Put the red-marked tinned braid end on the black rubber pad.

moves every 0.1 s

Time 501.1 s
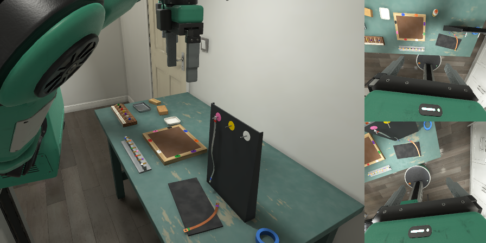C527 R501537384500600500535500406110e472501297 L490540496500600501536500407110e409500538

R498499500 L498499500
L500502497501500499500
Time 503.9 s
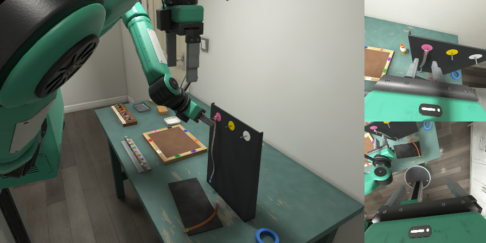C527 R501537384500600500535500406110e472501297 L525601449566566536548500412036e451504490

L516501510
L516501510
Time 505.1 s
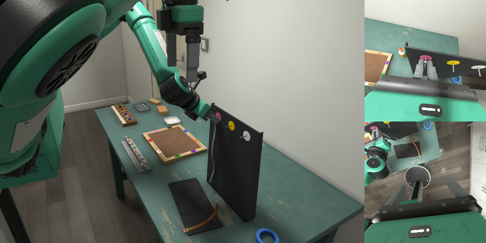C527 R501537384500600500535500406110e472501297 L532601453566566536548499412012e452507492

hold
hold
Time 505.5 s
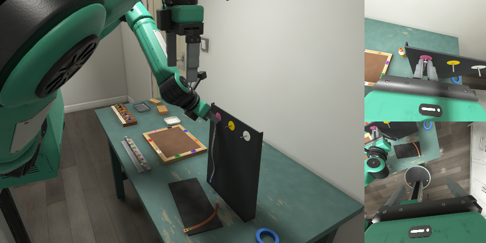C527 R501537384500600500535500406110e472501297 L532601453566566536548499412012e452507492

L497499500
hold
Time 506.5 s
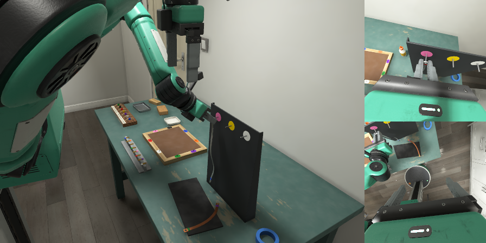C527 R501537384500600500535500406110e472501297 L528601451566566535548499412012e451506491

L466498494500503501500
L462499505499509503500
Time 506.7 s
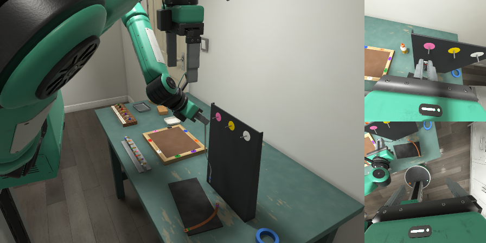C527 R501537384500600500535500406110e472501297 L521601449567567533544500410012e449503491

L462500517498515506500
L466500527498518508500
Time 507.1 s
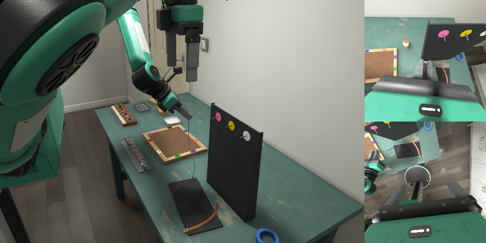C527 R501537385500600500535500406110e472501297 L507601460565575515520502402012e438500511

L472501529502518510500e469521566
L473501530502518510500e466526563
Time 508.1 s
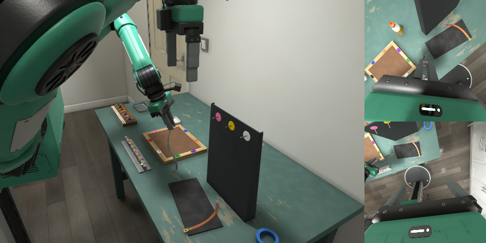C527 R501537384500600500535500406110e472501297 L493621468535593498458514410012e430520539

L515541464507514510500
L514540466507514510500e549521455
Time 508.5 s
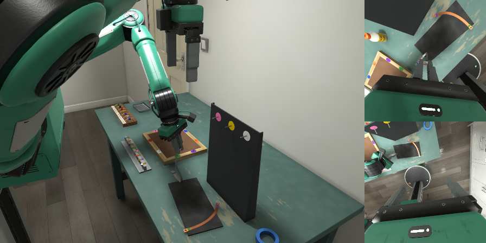C527 R501537384500600500535500406110e472501297 L500639454521598503439516423012e451529521

L515541465508511510500
L515541466507507510500
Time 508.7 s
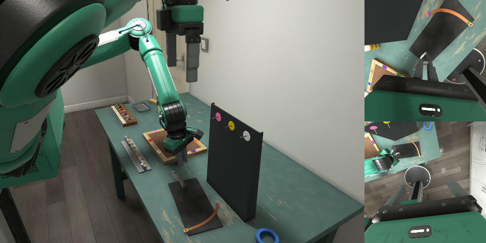C527 R501537384500600500535500406110e472501297 L504648446514599508432515428012e459536511

L515540466506503510500
L515540466506500509500
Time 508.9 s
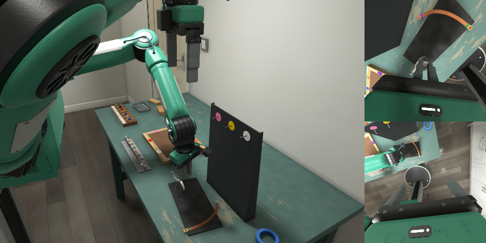C527 R501537384500600500535500406110e472501297 L506654441508599511430513430012e465545501

L515539467506499509500e518556455
Re502501501 L513538470505499508500e511563463
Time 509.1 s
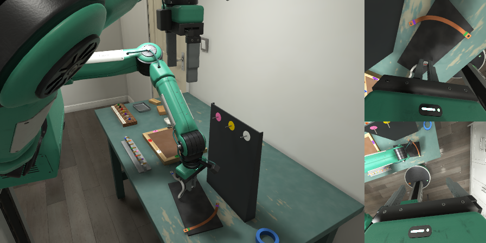C527 R501537384500600500535500406110e472501297 L511665432499599516430511430012e469556491

L511535476504499506500e505559469
L508529483e501548477
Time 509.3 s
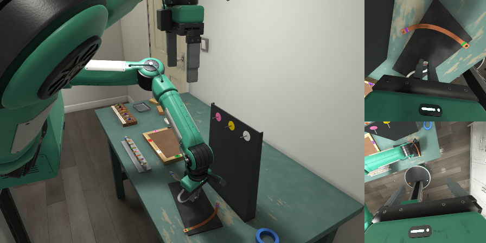C527 R501537384500600500535500406110e472501297 L513672427495598519430510430012e471568485

L506522489501500501500e498537485
L504516494e498525489
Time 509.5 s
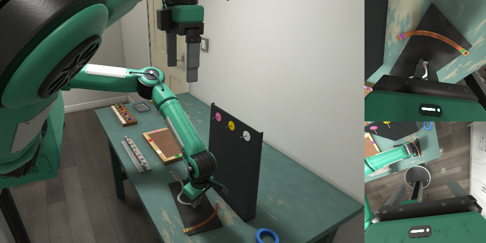C527 R501537384500600500535500406110e472501297 L514677425494598519429509430012e470576482

L501511496e499515491
L500505498
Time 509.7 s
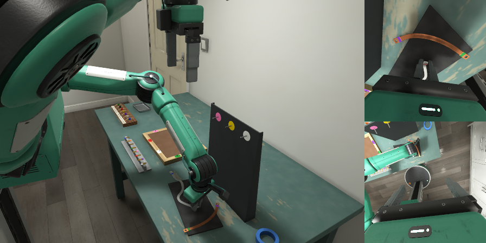C527 R501537384500600500535500406110e472501297 L515679424494598519429510430012e470579480

L500501500
hold
hold
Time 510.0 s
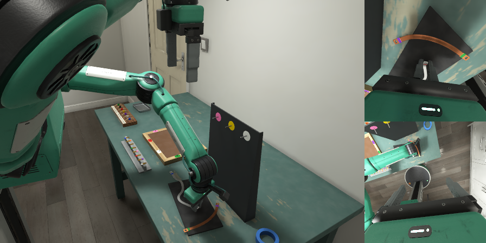C527 R501537384500600500535500406110e472501297 L515679424494598519429510430012e470580479

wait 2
L499499501
L499499502
hold
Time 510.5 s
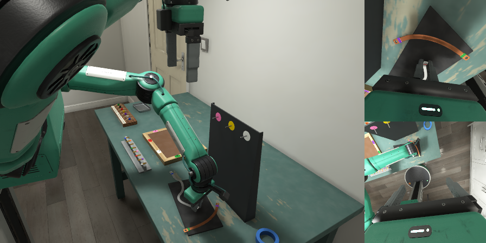C527 R501537384500600500535500406110e472501297 L515679424494598519429510430012e470579480

hold
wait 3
L499500500
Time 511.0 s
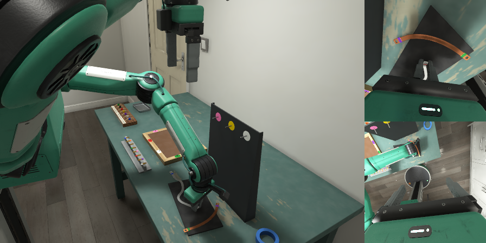C527 R501537384500600500535500406110e472501297 L515679425494598519429510430012e470579480

L499502500
L498502500
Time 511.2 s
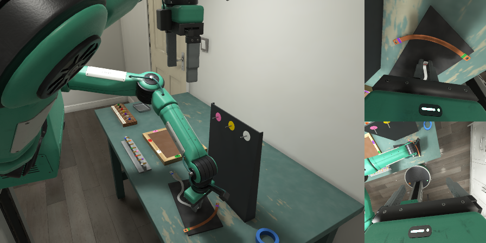C527 R501537384500600500535500406110e472501297 L515680424494598519429510430012e470580479

L498501501500500500523
L499500501
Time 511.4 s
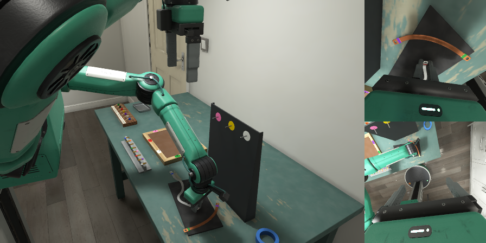C527 R501537384500600500535500406110e472501297 L515680424494598519429510430024e470580479

hold
hold
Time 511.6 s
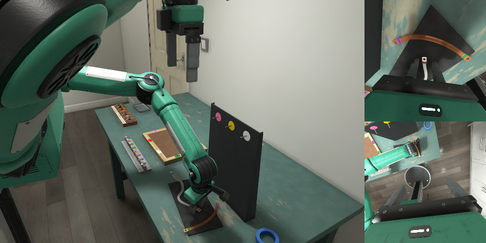C527 R501537384500600500535500406110e472501297 L515680425494598519429510430035e470580479

L498498500
L498492500
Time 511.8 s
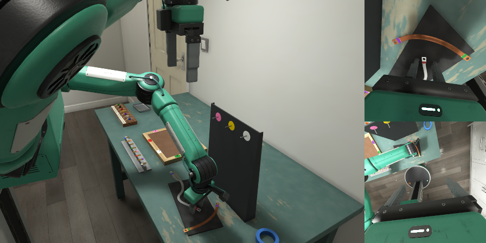C527 R501537384500600500535500406110e472501297 L515680424494598519429510430035e470580479

L498483500
L495469498
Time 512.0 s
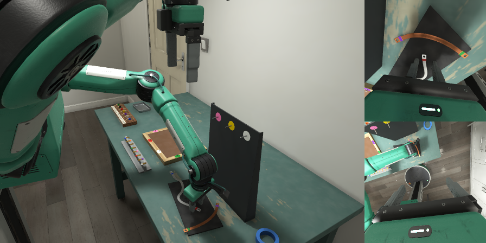C527 R501537384500600500535500406110e472501297 L515677424494598519429510430035e470578480

L491457497
L486451495
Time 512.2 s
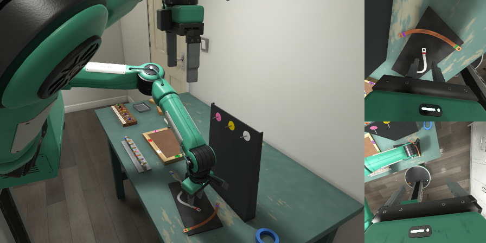C527 R501537384500600500535500406110e472501297 L513666423495598519429510430035e471572483

L484453493
L487464495
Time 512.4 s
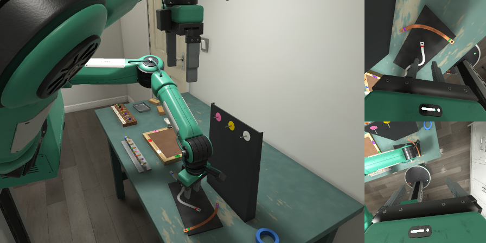C527 R501537384500600500535500406110e472501297 L510657422495598519429510430035e471566485

L491477497
L495489498
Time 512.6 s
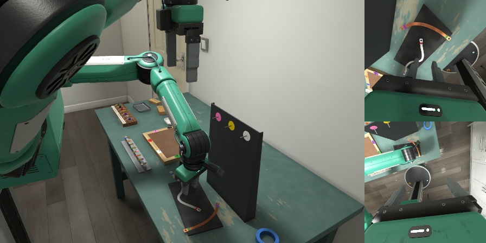C527 R501537384500600500535500406110e472501297 L508653421495598519429510430035e471562486

hold
L499499501
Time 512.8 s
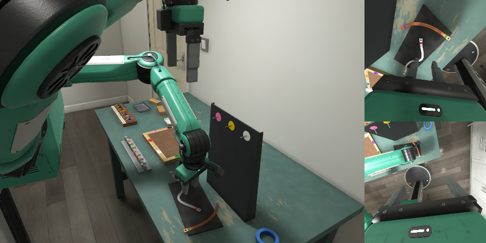C527 R501537384500600500535500406110e472501297 L508653421494598519429510430035e471562486

L499499501
hold
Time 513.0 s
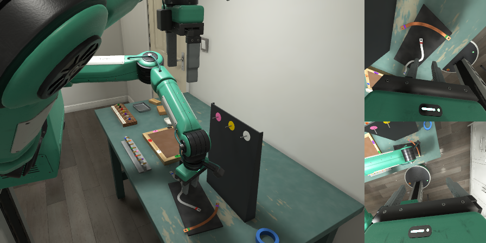C527 R501537384500600500535500406110e472501297 L508653421494598519429510430035e471562486

hold
hold
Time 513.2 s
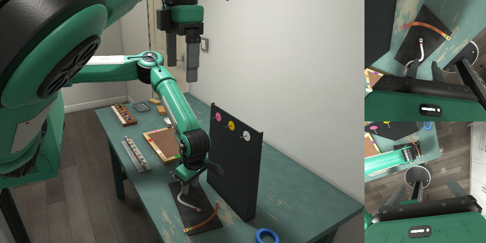C527 R501537384500600500535500406110e472501297 L508653421494598519429510430035e471562486

hold
hold
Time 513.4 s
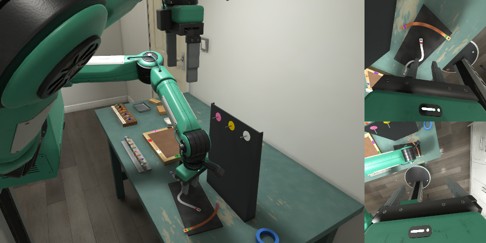C527 R501537384500600500535500406110e472501297 L508653421494598519429510430035e471562486

hold
hold
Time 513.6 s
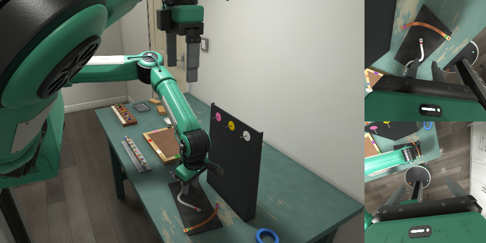C527 R501537384500600500535500406110e472501297 L508653421494598519429510430035e471562486

done
